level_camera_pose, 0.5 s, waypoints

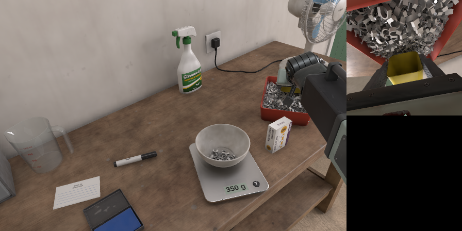R 367 503 772, 27 67 70, -93 0 36, 74. Camera 1462, -7 60 79, 99 11 0
R592626443527567570407500536074

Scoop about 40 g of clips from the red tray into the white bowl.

R589632437524577560407501536055
